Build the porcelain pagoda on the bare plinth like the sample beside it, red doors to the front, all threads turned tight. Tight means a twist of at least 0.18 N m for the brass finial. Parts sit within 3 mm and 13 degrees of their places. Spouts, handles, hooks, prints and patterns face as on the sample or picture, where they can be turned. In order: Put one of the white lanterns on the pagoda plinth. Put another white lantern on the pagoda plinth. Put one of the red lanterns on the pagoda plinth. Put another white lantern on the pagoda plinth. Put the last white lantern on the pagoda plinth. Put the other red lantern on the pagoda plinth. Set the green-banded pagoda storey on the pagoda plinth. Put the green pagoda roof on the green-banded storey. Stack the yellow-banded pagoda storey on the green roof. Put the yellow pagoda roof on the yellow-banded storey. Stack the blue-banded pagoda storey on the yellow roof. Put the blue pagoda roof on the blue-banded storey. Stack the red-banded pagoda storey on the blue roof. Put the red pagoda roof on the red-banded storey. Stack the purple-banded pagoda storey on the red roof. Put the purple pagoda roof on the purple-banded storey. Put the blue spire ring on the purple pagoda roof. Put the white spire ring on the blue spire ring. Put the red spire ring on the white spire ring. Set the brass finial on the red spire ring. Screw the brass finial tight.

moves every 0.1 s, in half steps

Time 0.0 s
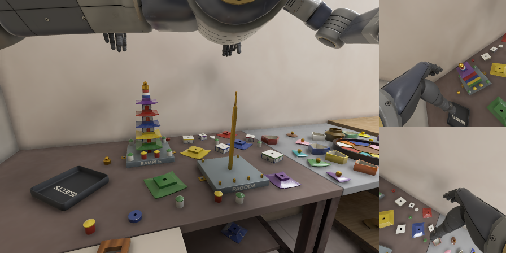C517 R542480451500600500471500596096t515488623i521606624m504606625r487607622l472604602e618466412 L451481393501600500529500404096t515512623i521394624m504394625r487393622l472396602e438479310

R502498498 L502498498
hold
Li501500500r500511501l500502501
Li502500500m501500500r500542494l502524507
Lm502500500r502564467l506554496
Li502500500r503553448l507562468
Lr502525453l504540454
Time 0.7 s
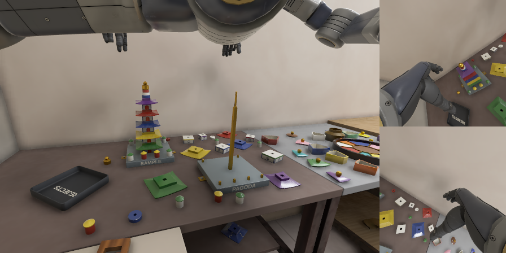C517 R542480451500600500471500596096t515488623i521606624m504606625r487607622l472604602e618466412 L451481393501600500529499404096t515512623i523394624m505394625r488448605l476435606e438479310

Ll502513464
Lr500500492
hold
Lr500500498l501500498
Ri501500500r500489501l500498501
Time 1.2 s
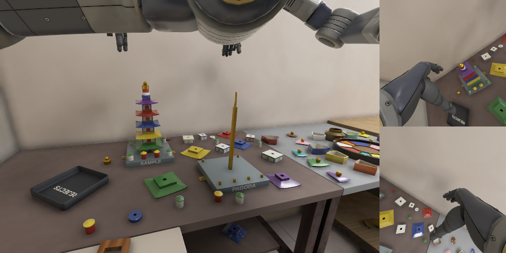C517 R542480451500600500471500596096t515488623i521606624m504606625r487607622l472604602e618466412 L451481393501600500529499404096t515512623i524395624m506394625r490460567l479461563e438479310

Ri502500500m501500500r500458494l502476507 Ll500500498
Rm502500500r502436467l506446496 Ll500500498
Rm502500500r503447447l507438468
Ri501500500r502475452l504460454 Ll500500498
hold
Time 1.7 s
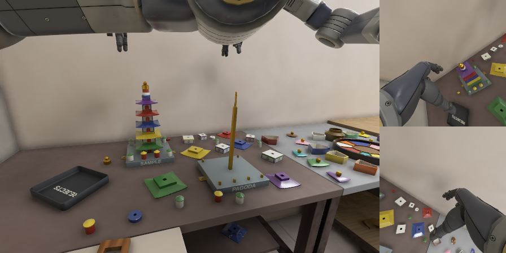C517 R542480451500600500471500596096t515488623i523605624m506606625r490540571l478538570e618466412 L451481393501600500529499404096t515512623i524395624m506394625r490460566l478461560e438479310

Rl501500485
R504500498t500501500i500499500m500499500r500500498l501500494 Lt500499500i500501500m500501500
R506506497t500509501i500488501m500491500l501500496 L506502497500502500500t500491501i500512501m500509500
R510516497500502500500t500511501i500485501m500488500 L509508493500506500500t500489501i500515501m500512500
R521536496500506500500t500515501i500486500m500488500 L513520487500514500500t500485501i500514500m500512500
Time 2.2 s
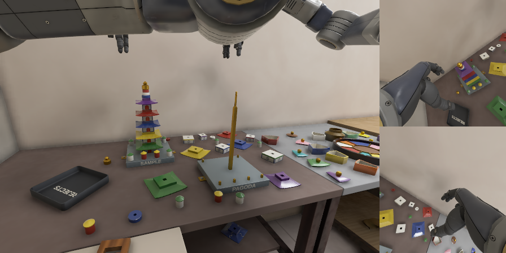C517 R544482451500600500473500596083t515497624i524593625m506597625r490540567l479539560e619467412 L452483392501600500525499403083t515503624i524407625m506403625r490460566l478461559e438480310

R531558495500510500500t500512500i500489500m500488500 L520532480500524500500t500488500i500512500m500512500
R539576494500512500500t500513500i500488500m500488500 L527542475500530500500t500488500i500512500m500512500
R543588495500512500500t500514500i500487500m500488500e547552495 L529548471500534500500t500487500i500513500m500512500
R545594495500514500500t500513500i500488500m500488500 L531552471500536500500t500487500i500512500m500512500
R547594493500514500500t500511500i500490500m500488500 L529552471500536500500t500489500i500507500m500512500e513554471
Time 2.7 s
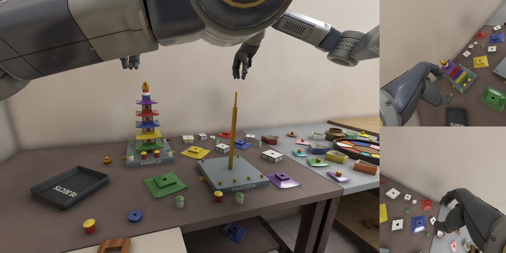C517 R554506450500600500484500599045t515517624i524575625m506579625r490540567l479539560e630480411 L459496385501600500495500400045t515484624i524426625m506421625r490460566l478461559e440494304

R547594493500514500500t500509500i500495500m500489500 L529552471500538500500t500491500i500505500m500511500
R545596493500514500500t500502500i500497500m500495500 L530552469500538500500t500498500i500504500m500505500
R545596495500514500500t500502500m500496500e539556476 L529554471500536500500t500497500i500503500m500503500
R545594495500514500500t500501500i500498500r500500499e537550474 L529552471500536500500t500499500i500501500
R545594493500514500500t501509498i500494499m500495498r500501498l500500498e536552470 L532552469500536500500t500491498i499504499m500505498r500500498l501500499
